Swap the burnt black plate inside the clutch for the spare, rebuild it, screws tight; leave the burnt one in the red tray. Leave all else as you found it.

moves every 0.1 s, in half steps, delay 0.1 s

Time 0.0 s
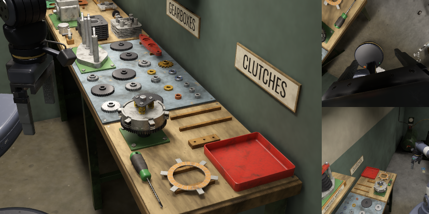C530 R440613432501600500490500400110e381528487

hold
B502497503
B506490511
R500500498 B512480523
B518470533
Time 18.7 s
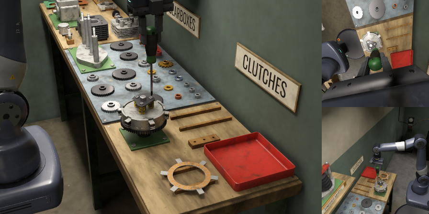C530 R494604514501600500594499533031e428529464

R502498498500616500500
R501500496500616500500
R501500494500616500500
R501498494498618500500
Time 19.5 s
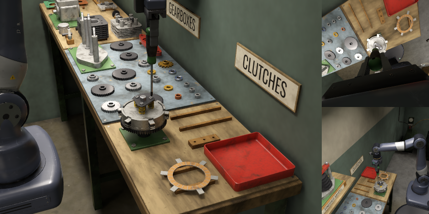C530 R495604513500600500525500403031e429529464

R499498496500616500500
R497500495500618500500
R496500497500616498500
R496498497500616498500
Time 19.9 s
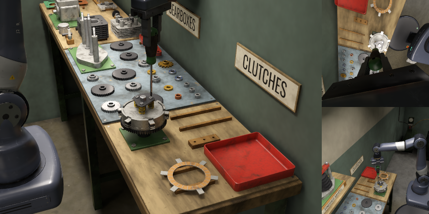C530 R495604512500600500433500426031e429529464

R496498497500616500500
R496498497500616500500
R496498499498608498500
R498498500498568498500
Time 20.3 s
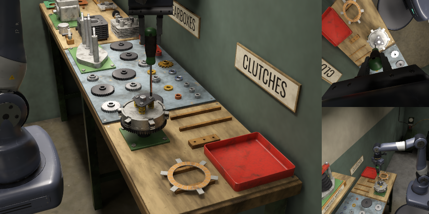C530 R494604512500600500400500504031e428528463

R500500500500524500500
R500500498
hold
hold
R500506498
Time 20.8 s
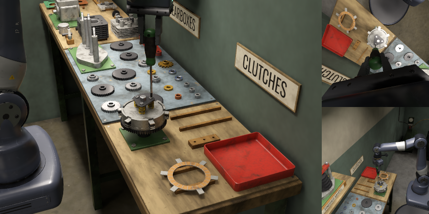C530 R494604512500600500403500524031e428528463

R500512498502494500500
R502512498502452498500
R502510498500406498500
R504510499500386500500
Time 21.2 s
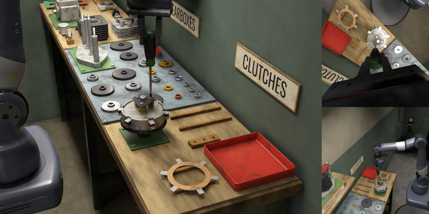C530 R494605512500600500400500509031e428528463

R506510499500380500500
R504510499502380500500
R504510501502380500500
R504510501500380498500
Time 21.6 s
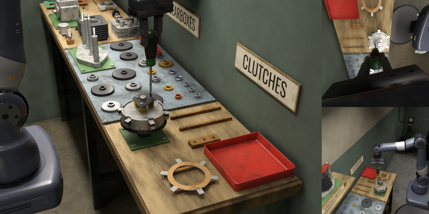C530 R494605512499600500429500430031e429529464

R504510503500380498500
R504510503502380500500
R502510502502380500500
R500510502502380498500
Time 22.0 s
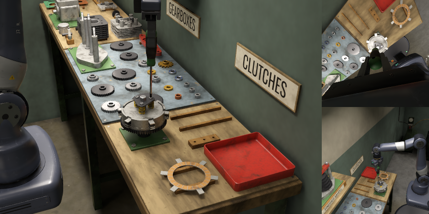C530 R495605513500600500499500400031e429529464

R499510504502380498500
R499510504500382500500
R500510502502380500500
R498510500502378500500
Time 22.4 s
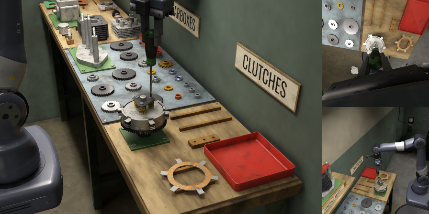C530 R495605513500600500584500445031e429529464

R498510500502378500500
R498510502502380500500
R496510499502380500500
R496510499502380498500
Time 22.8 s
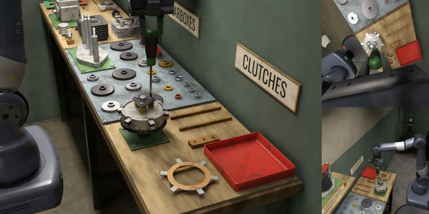C530 R494605514499600500595501532031e429529464

R496510497502380500500
R498510498500380500500
R498508498500390500500
R500502498500436500500
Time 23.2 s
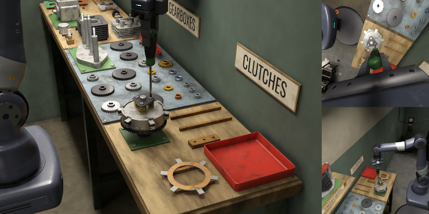C530 R494605513500600500535500594031e428529464

R500494498500494500500
R500494500500552498500
R502494500500594498500
R502498500500612500500
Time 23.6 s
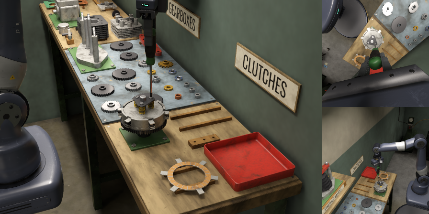C530 R494604513500600500526500597031e428529464

R502500500500616500500
R502500500500618500500
R502498498498618500500
R503500496498618500500
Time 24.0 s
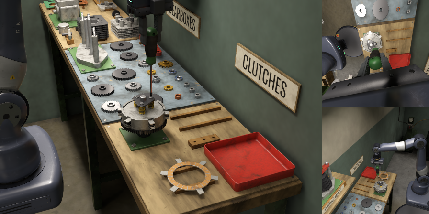C530 R494604514500600501590500543031e429529464

R503500496500618498500
R503498496500616498500
R503498496500616498500
R501500496500618500500
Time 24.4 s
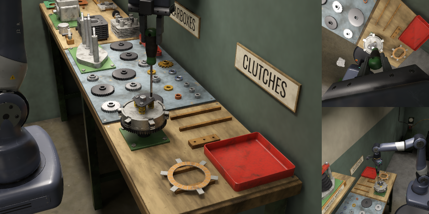C530 R495604513500600500591500458031e429529464

R501500496500618500500
R501500496500616498500
R499500494500616498500
R499500494500616498500
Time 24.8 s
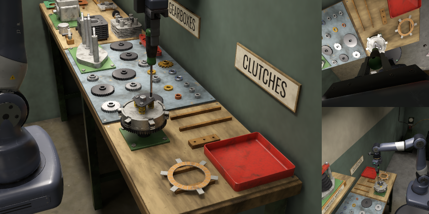C530 R495604513500600500525500403031e429529464

R499500496500616498500
R498498498500616498500
R498498498500618498500
R496500497500616498500
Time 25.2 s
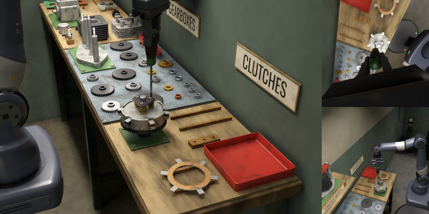C530 R495604512500600500441500419031e428529463

R496500499500616498500
R498500500500618498500
R498500500500608498500
R498506500500568498500
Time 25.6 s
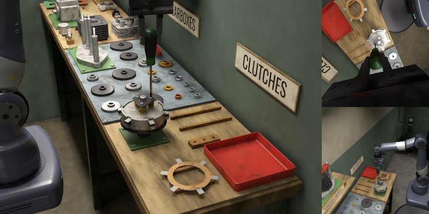C530 R494604512500600500400500494031e428528463

R500512498500518498500
R502512498502454498500
R505510497502406500500
R504510499500384500500
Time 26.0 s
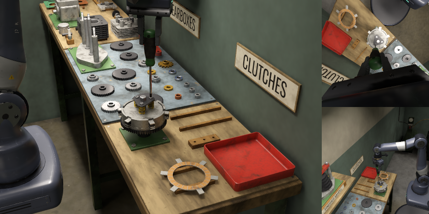C530 R494605512500600500400500509031e428528463

R504510499500378498500
R504510501500378498500
R506510501500380500500
R506510501500380500500
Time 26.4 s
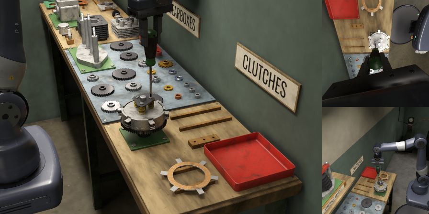C530 R494605512500600500429500430031e428529463

R504510501502378498500
R502510502502378498500
R502510502502378498500
R502510502500380498500
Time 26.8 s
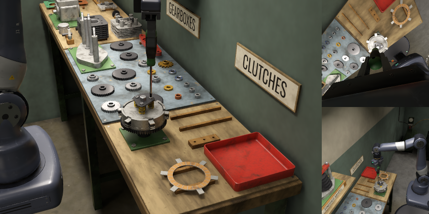C530 R495605513500600500510500401031e429529464

R502510502502380498500
R502510502502378500500
R499510504500378498500
R498510502500380498500
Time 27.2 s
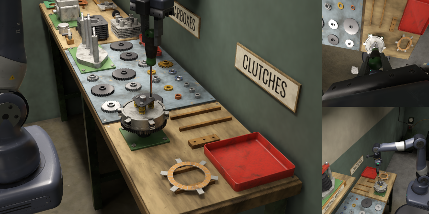C530 R495605513499600500584501446031e429529464

R498510502502380498500
R498510500502378500500
R498510500502378500500
R498510498502380500500
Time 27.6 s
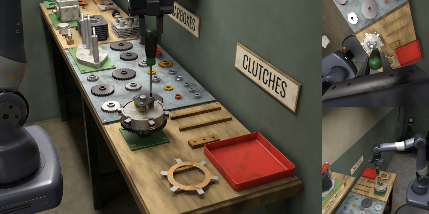C530 R494604514500600500598500520031e429529464

R498510498502380498500
R498510498502378498500
R498510498500388498500
R500510498500430498500
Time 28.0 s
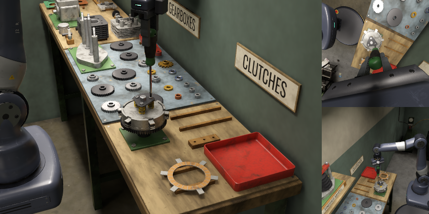C530 R493604513500600500535500594031e428529464

R500510498500472500500
hold
hold
R500500500500504498500
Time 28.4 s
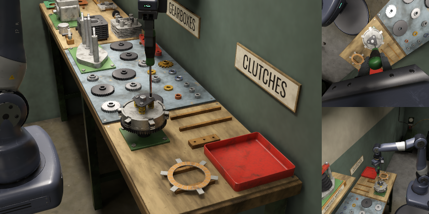C530 R493604513500600500505500600031e428529464

R502492500500518498500
R502490500500556498500
R502492500500594498500
R502496500500612500500
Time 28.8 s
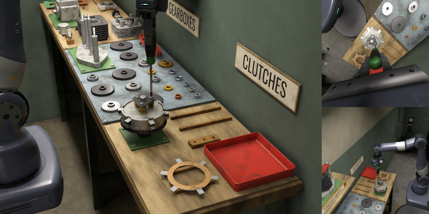C530 R494604513500600500517500599031e428529463

R502500500500618500500
R502500498500618500500
R502500498500616500500
R502500498500618500500
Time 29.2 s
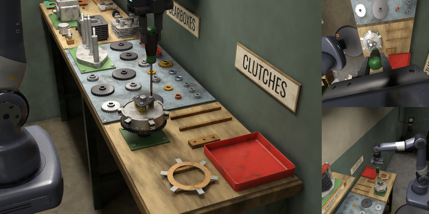C530 R494603514500600500590499544031e428529464

R502500498500618500500
R501498496500616500500
R501498494500616500500
R501498494500616500500
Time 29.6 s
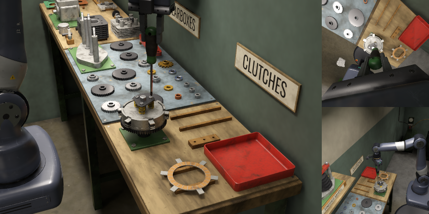C530 R495603514500600500591500458031e429529464

R501500496500616500500
R501500496500618500500
R499500496498618500500
R499500496498616500500
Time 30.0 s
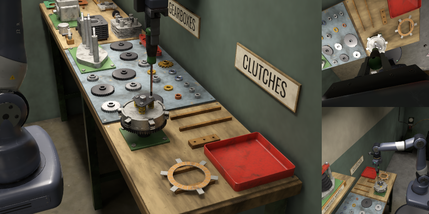C530 R495603513500600501525501403031e429529464

R499498496500616498500
R497498495500618498500
R495498495500618500500
R496500497500616500500
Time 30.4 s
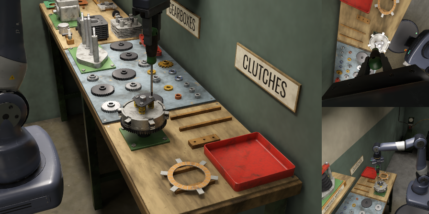C530 R495603512500600500441500419031e428529463

R496500497500616498500
R496498499498616498500
R496498499500608500500
R498506500500568500500
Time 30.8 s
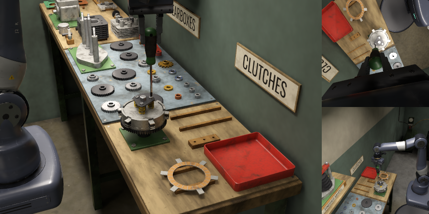C530 R494603512500600500400500494031e428528463

R500512498500516500500
R502508498500454500500
R505508497500406500500
R504506499500384500500
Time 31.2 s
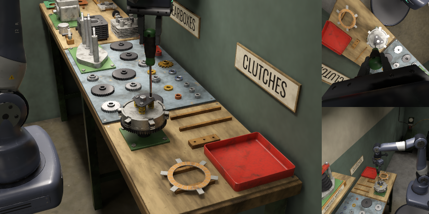C530 R494604512500600500401500517031e428528463

R504506499500380500500
R504506499502380498500
R504506499502382498500
R504506501500380498500
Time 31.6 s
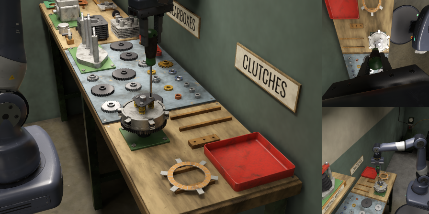C530 R494604512499600500429500429031e429529463

R504506503500380500500
R504506503500378500500
R502506502502378498500
R500506502502380498500
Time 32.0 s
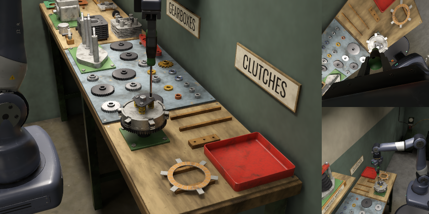C530 R495604513499600500499500400031e429529464

R500506502502380498500
R500506502502380500500
R500506502502380500500
R498506502502380500500
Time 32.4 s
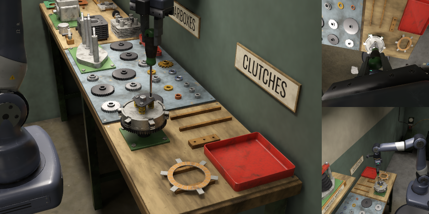C530 R495604513500600500584500446031e429529464

R498506502502380498500
R498506500502380498500
R498506500502380500500
R498506500502378500500
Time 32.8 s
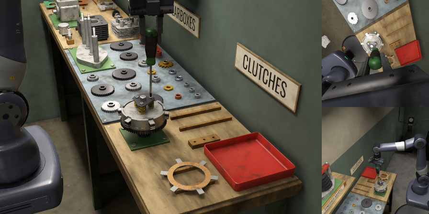C530 R494604513500600500595500531031e429529464

R496506499502378500500
R496506497502380500500
R498504498502388500500
R500498498500436500500
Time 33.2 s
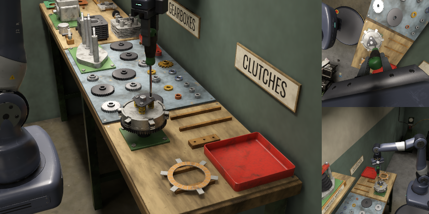C530 R494604513500600500545500589031e428529464

R500490500500494498500
R500490500500552498500
R500494500500594498500
R502498500500612500500
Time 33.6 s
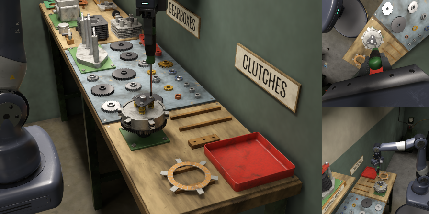C530 R494603513500600500517500598031e428528463

R502498500500616500500
R502500498500618500500
R502500498500618500500
R502500498500616500500
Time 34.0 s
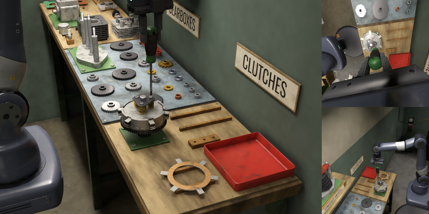C530 R494603514500600500590500543031e428529464

R503498496498616500500
R503498496498616500500
R503500496500616498500
R501500496500618498500
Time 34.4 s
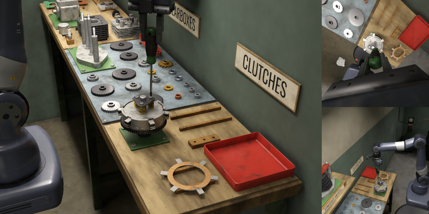C530 R495603514500600500591500458031e429529464

R501498494500616498500
R501498494500618500500
R499500496500616500500
R499500496500618498500
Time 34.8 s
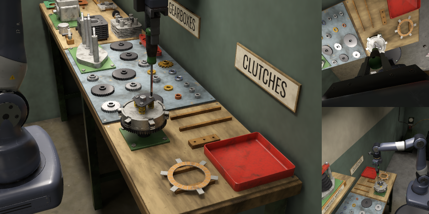C530 R495603513500600500525500403031e429529464

R499498496500616498500
R499498496500616498500
R496500497500616500500
R494500497500616500500
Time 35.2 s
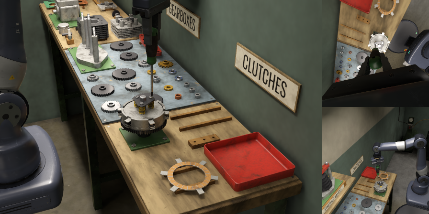C530 R495603512500600500441500419031e428529463

R496500497500616500500
R496500499500618500500
R498498500500608498500
R498498500500568498500
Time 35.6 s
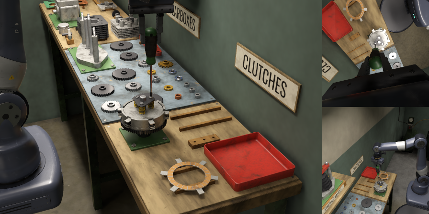C530 R494603512500600500400500494031e428528463

R498498498500524498500
R500500498500504500500
hold
hold
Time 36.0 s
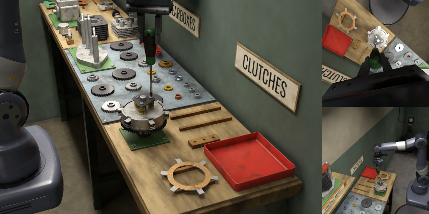C530 R494603512500600500403500524031e428528463

R500506500
R500512500500492500500
R500514498500450500500
R502514498500406500500
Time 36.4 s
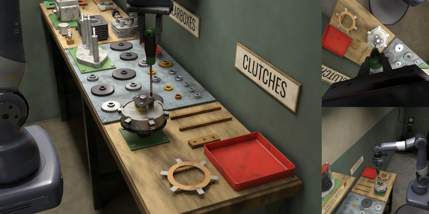C530 R494603512500600500403500523031e428528463

R504514499500386502500
R504514499500380502500
R504508499502380500500
R504508501502380498500
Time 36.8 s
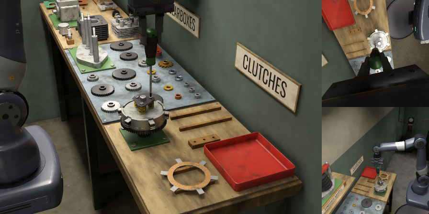C530 R494604512499600500410499457031e429529464

R504508501502380500500
R504508503502380500500
R502508502502380498500
R502508502502382498500
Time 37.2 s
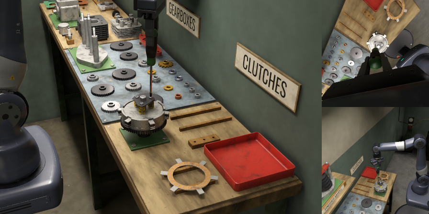C530 R495604513499600500488500401031e429529464

R502508502502380500500
R501508504502380500500
R499508504502380500500
R498508502502380500500
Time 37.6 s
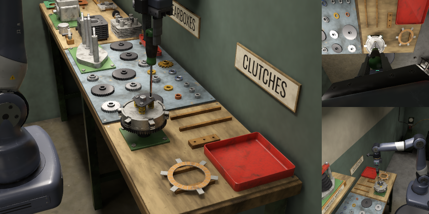C530 R495604513499600500570500428031e430529464

R498508502502380500500
R498508500502380500500
R498508500502380500500
R496508499502380500500
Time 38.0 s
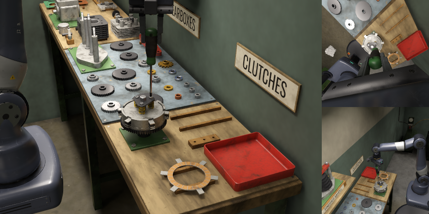C530 R495604514499600500600501499031e429529464

R496508499502380500500
R496508497502380500500
R498508498502380500500
R499508496502390500500
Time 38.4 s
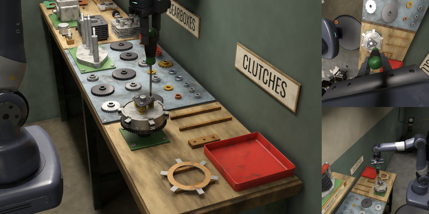C530 R494604514499600500564500577031e429529464

R500500498500436500500
R500494498500494498500
R500492500500552498500
R502494500500594498500
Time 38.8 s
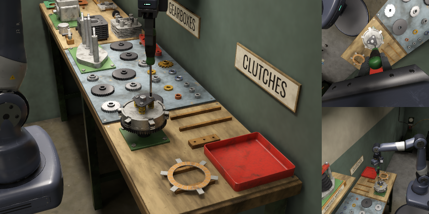C530 R494603513499600500512500599031e428529464

R502498500500614500500
R502500500498616500500
R502498500498616500500
R502498498500616498500
